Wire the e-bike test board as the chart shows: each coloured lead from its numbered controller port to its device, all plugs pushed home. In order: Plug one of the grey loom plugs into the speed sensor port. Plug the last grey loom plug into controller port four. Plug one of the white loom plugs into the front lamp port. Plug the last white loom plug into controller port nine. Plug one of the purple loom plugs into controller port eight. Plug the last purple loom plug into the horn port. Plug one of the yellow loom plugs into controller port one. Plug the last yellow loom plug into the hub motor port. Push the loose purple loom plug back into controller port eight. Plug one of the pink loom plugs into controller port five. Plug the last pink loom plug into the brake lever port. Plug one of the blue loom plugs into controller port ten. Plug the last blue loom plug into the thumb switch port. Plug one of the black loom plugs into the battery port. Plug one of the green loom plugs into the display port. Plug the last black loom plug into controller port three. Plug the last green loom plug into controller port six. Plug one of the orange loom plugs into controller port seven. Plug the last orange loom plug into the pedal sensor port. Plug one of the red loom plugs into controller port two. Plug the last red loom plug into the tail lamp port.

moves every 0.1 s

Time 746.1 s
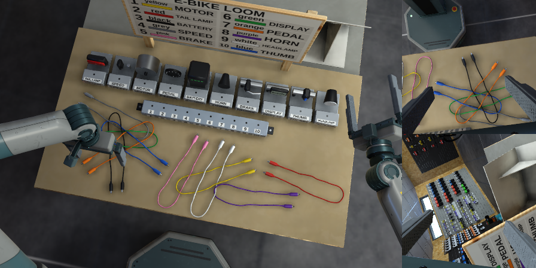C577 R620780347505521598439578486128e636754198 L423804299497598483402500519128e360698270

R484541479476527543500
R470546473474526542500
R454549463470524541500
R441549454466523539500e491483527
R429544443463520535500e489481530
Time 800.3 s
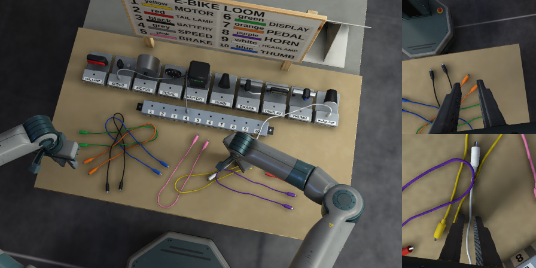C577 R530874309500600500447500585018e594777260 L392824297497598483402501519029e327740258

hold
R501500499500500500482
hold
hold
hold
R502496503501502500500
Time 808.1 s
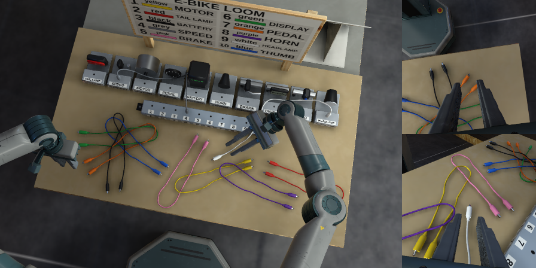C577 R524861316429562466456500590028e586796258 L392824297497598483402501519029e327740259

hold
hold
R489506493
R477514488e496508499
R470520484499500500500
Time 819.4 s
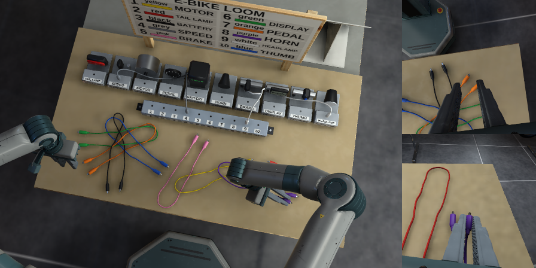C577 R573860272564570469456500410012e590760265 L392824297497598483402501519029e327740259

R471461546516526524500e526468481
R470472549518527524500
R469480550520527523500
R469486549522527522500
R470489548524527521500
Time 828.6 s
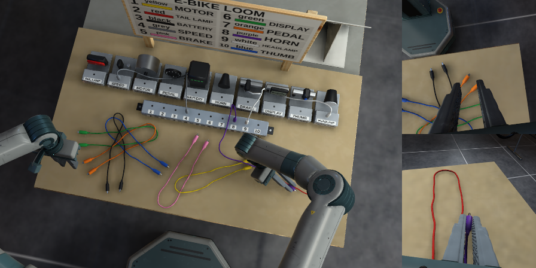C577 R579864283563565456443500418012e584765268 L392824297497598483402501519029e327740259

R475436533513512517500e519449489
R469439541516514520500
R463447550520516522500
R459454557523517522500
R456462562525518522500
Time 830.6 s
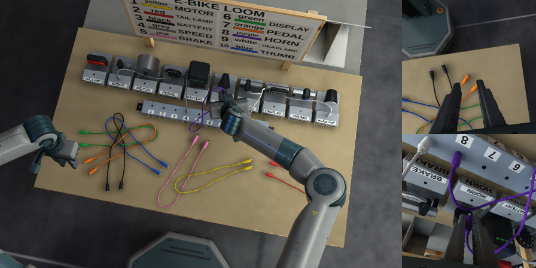C577 R518854367492579560401500487012e580768270 L392824297497598483402501519029e327740259

R500521499501500500500
R499510498
hold
hold
hold
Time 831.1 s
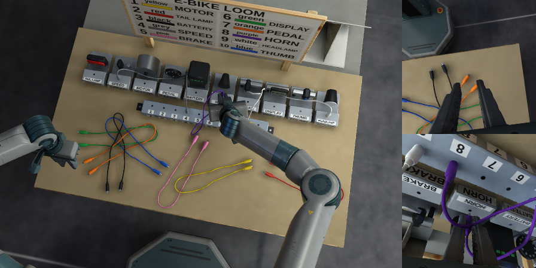C577 R518860367492579561401500487012e579772270 L392824297497598483402501519029e327740259

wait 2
R501501498
R501503498
R501506498
R501509499
R500513499
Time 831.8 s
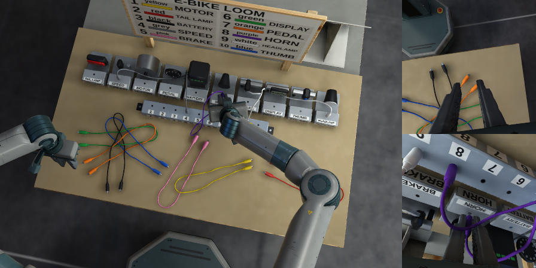C577 R518861366492579561401500487012e578773270 L392824297497598483402501519029e327740259

R501517498
R501516498
R501513498
R501503498
R501498498
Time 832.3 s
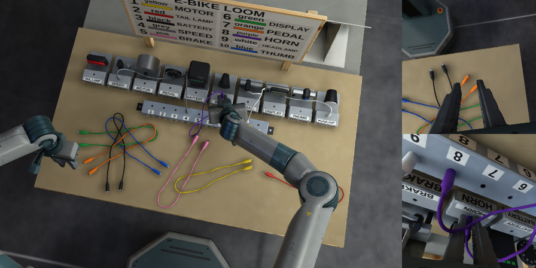C577 R518864367492578562401500487012e578776270 L392824297497598483402501519029e327740259

R501496498
hold
hold
hold
R501496498501500500516
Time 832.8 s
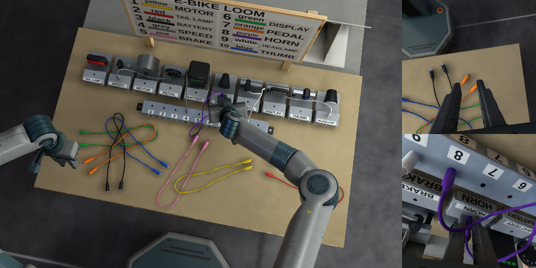C577 R518863367492579560401500487012e578775270 L392824297497598483402501519029e327740259

hold
hold
hold
R501492494e501494501
R502478484e512482497
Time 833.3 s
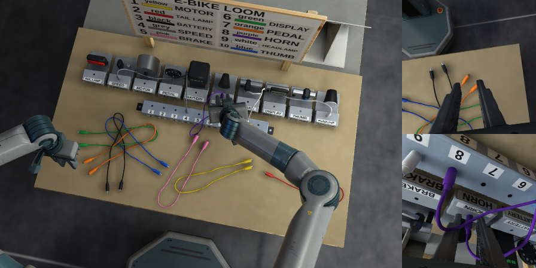C577 R518863366492579561401500487028e579775270 L392824297497598483402501519029e327740259

R504463472498498500500
R506455461493493499500
R507457456487486497500
R507465455482479495500
R506475456478474493500
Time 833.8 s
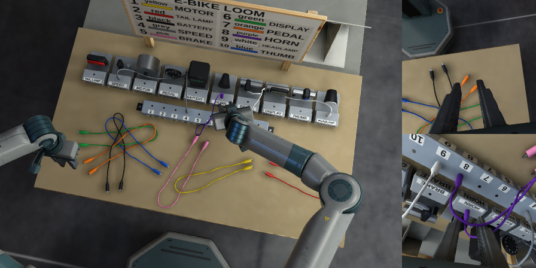C577 R520848353488585552403501475028e588759266 L392824297497598483402501519029e327740258

R505483457476472492500
R505489458475471490500
R504494459476470488500
R504498461477470486500
R504501462479470484500
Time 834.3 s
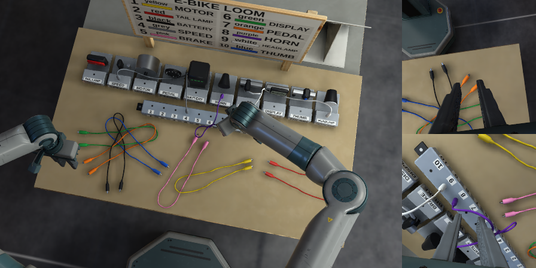C577 R522844337489598517421501439028e586750267 L392824297497598483402501519029e327741259

R505503463481471482500e465494519
R505504463482471481500e464494518
R505504463484471479500e461493518
R505504462485471478500e460494517
R505503461487471476500e459495516
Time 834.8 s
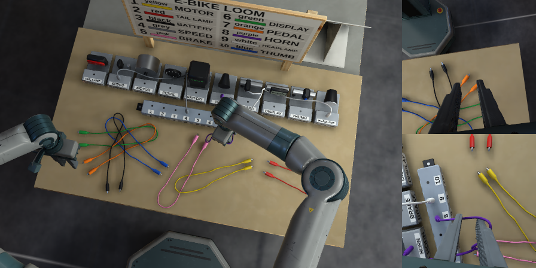C577 R524846325510599495448501414025e573747274 L392824297497598482402501519029e327740258

R505503459489471475500e458494515
R506503459492471475500e457493514
R508508462494471474500e457498513
R509513463496471474500e458504512
R511518462498471474500e463519511
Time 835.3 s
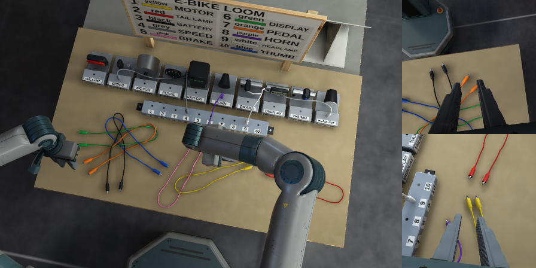C577 R526849309546589495487501401028e557744278 L392824297497598483402501519029e327740259

R512523467500474476500e470527509
R513530475501478481500e472534508
R511528485501485487500 Le501500501
R508519492501491492500
R504509497
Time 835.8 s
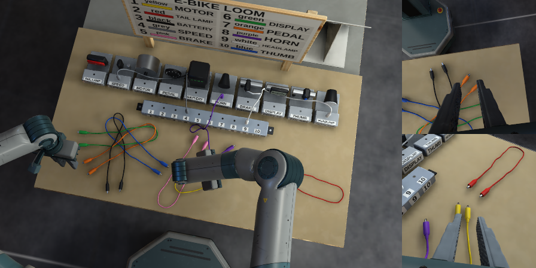C577 R531860299568572514520500402028e548755281 L392824297497598483402501519029e327740259

hold
R501499499500500500500
hold
R502501499500500501489
R511509501500497500500e514513498 Le501501502
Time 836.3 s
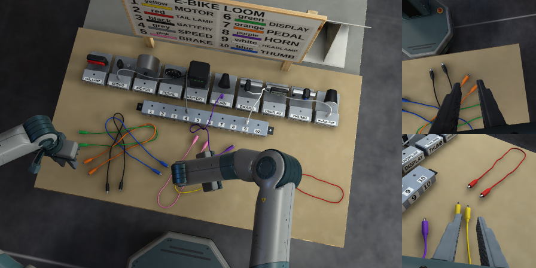C577 R531860299569571515521500402017e547755281 L392824297497598483402501519029e327740259

R521518504500495500500e524521495
R526525504499494500500e525524495
R526526505500494500500e523524494
R519523503e519526494
R512517502e516524494
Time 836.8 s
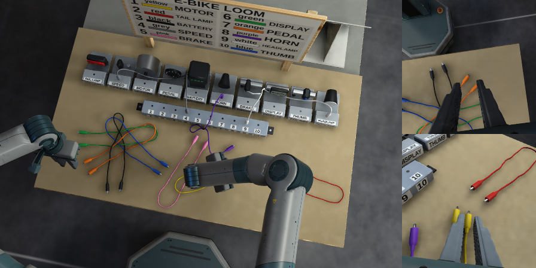C577 R540869301568571519528499404017e556764279 L392824297497598483402501519029e327741259

R506511501
hold
hold
hold
R501500499500500500483
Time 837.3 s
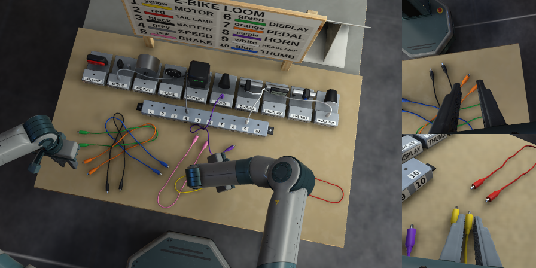C577 R541872301568571520528500404016e558768278 L392824297497598483402501519029e327740259

hold
hold
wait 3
R500483498500501501500
R498464498500502502500
R490443498499506504500
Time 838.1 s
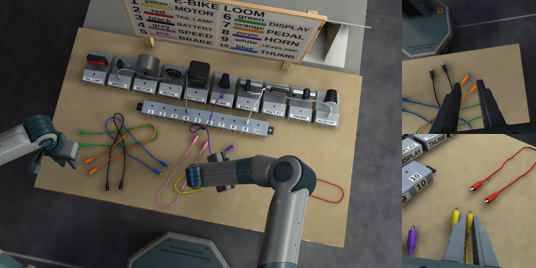C577 R541868301567571520528500404012e560765278 L392824297497598483402501519029e327740259

R481431497499511506500
R469426495498516508500e499454500
R458425494498520510500e491457501
R449427492498523512500e486459501
R444428492499525514500e479452500
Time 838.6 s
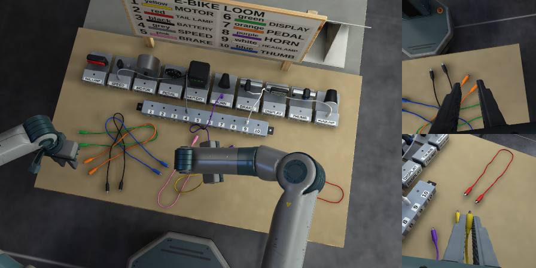C577 R528840300561579505507500400012e560747278 L392824297497598483402501519029e327740259

R442428491501527515500e479450498
R441428491502528515500e482453496
R440428490503530516500e486459494
R441428491504530517500
R445425492506531517500
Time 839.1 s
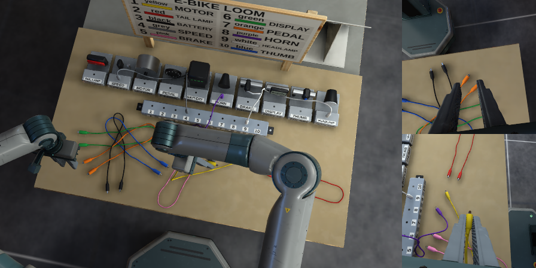C577 R504811296541590487468501405012e554728276 L392824297497598483402501519029e327740259

R450422492507531516500
R461418493509532515500e504456483
R471414494510532514500e510453478
R482411496511531513500e516450472
R490410497512530512500e518451468
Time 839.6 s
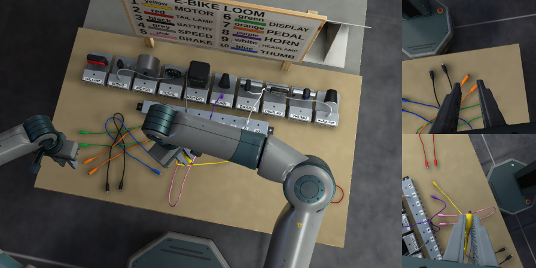C577 R489782294517597486434501425012e556710268 L392824297497598483402501519029e327740259

R497409498512529511500e517451465
R500408498513528510500e514451463
R504408497513527508500e510452461
R509409496513526506500e508454460
R521414492512524505500e513459457
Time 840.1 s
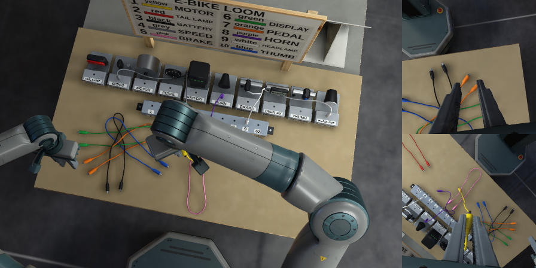C577 R488742294499600502408500460012e563690253 L392824297497598483402501519029e327740259

R535421489512522504500e521465455
R548435486511520503500e531475456
R558451483509516502500e539484458
R564475478507511501500e550497461
R567498474506506501500e559510463
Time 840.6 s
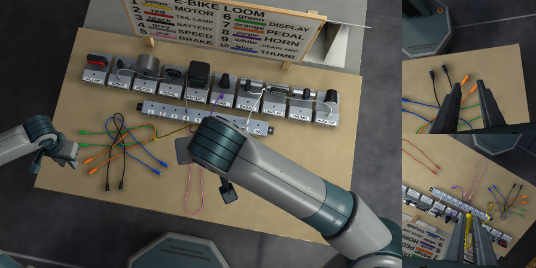C577 R506717289497598517401499485012e576679235 L392824297497598483402501519029e327740259

R565525474506502500500e566523467
R557547478506501500500e565533472
R536566489506500500500e552536486
R514579501507500501500e537541505
R492584514507500501500e519538522
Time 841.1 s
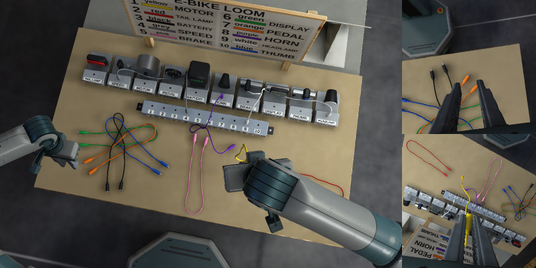C577 R526736283497596526401500488012e600691225 L392824297497598483402501519029e327741259

R479583523508500501500e505534532
R469579531509499502500e492528539
R462574536510499502500
R457568541510499502500
R453564545511500502500
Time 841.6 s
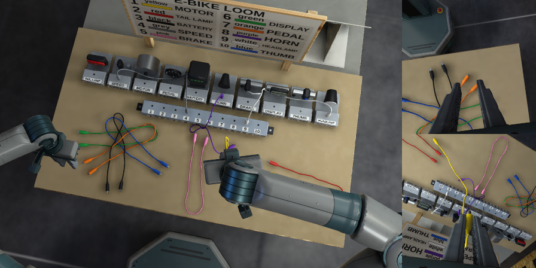C577 R514768296496593537401500488012e596702241 L392824297497598483402501519029e327740259

R451561549511500502500
R450560551511500502500e455531553
R450559551511499502500e452535551
R450559551511499502500e450539548
R449558550512500502500e448544546
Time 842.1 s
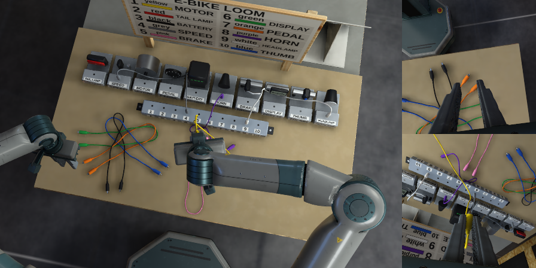C577 R496790314494588548401500488012e578715262 L392824297497598483402501519029e327740259

R449558550512500502500e446548543
R448558550511500502500e445552539
R449558550511500501500e443553534
R448558550510500501500
R449558550510500501500
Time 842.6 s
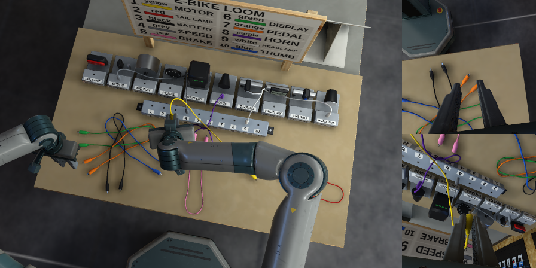C577 R473817336492579560401500488012e556734277 L392824297497598483402501519029e327740259

R450558550509500501500e440560519
R452559548509500501500e442561513
R460561544508500501500e446561508 Le501500502
R469563536507500501500e452562503
R482559526e465554499
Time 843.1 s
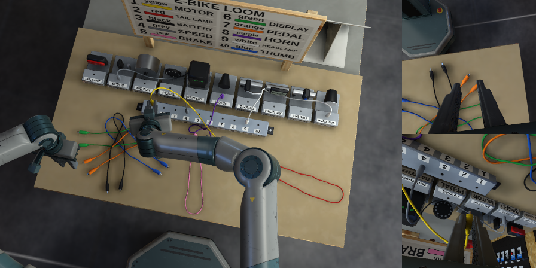C577 R454842355491573568401500488012e533758282 L392824297497598483402501519029e327740259

R492553515
R498540508
R501529503
R502516501501500500500
hold
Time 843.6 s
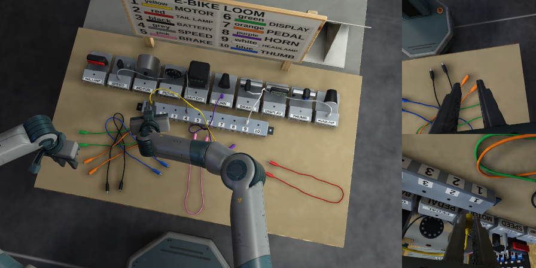C577 R452859359491571569401500487012e528772281 L392824297497598483402501519029e327740259

hold
R501499499
hold
hold
hold
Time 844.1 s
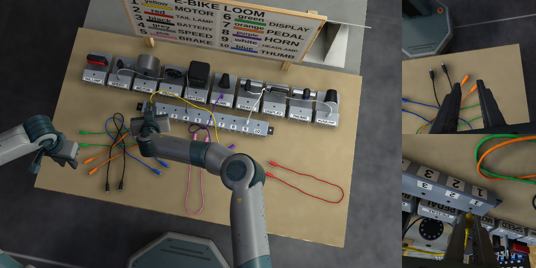C577 R452859359491571570401500487012e528773281 L392824297497598483402501519029e327741259

hold
R500500499
R500502499
R500506498
R501509498
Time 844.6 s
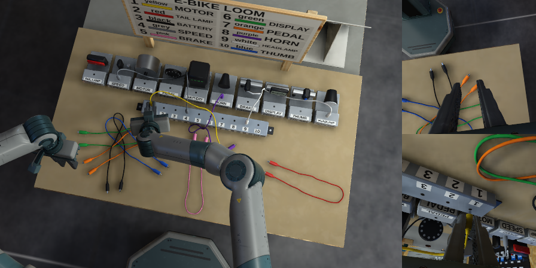C577 R452860359491571570401500487012e527773281 L392824297497598483402501519029e327741259

R501512498
R501514498e494510498
R501513498
hold
R501503498
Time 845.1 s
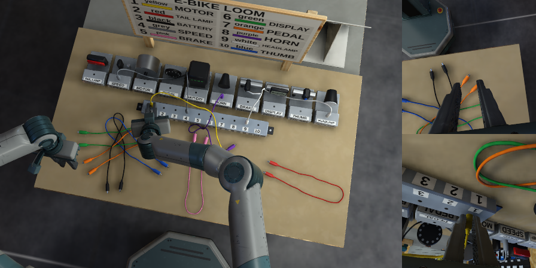C577 R452863359491570571401500487012e526776281 L392824297497598483402501519029e327741259

R501498498
R501497498
hold
hold
hold
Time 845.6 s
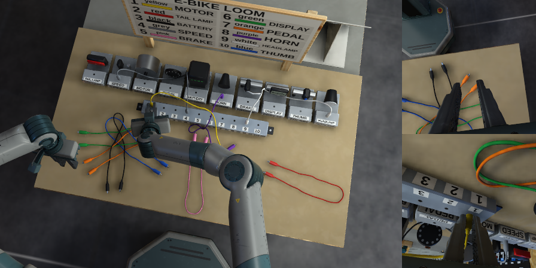C577 R452863359491571570401500487012e527775281 L392824297497598483402501519029e327741259

hold
R501497498500500500517
hold
hold
hold
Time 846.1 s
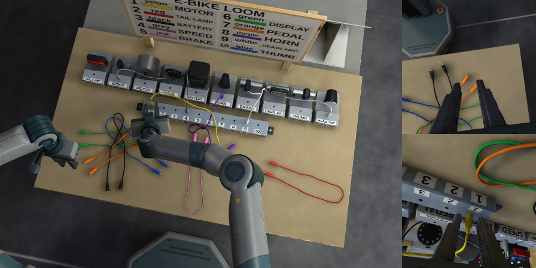C577 R452863359491571570401500487029e527775281 L392824297497598483402501519029e327741259

R501497498
R502485488
R505470476e513477504 L501499499501500501500
R513456463498501500500e526463504
R523449455495502499500e534455503 L504499498500499501500
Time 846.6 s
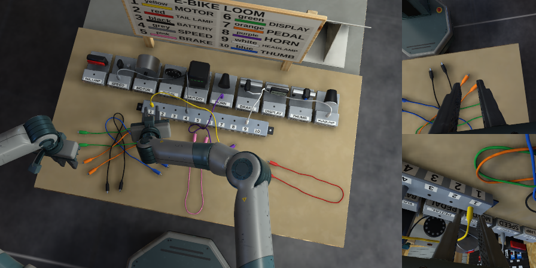C577 R454854351491572569401500488029e531769282 L392824297497599483402500519029e327740259

R535448452492502499500e542451501 L519502499498497501500
R546451451490503499500e549450496 L538506499496495501500
R556456453488504499500e554451492 L557510501494492501500e543490547
R563460454487505499500e557454487 L570513500492489501500e554492554
R566463455486505499500e559457483 L577513501491486501500e561494556
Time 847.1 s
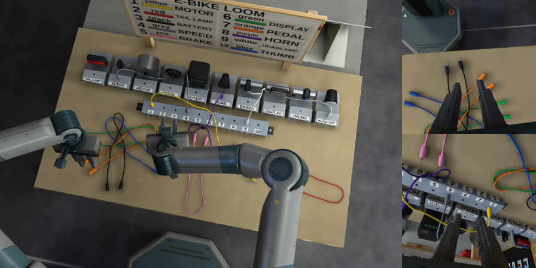C577 R473835333495581559400499492029e551749280 L410828298497597476400499509029e339738272

R568466454485505498500e560461479 L580515500490485500500e565502553
R569471453484505499500e561466475 L581515500489484499500e564509547
R570475453483505499500e562471470 L581515500489482499500e564514543
R572482452482506499500e563477467 L582515500488481498500e562518537
R573488451482506500500e563483463 L583515500488480497500
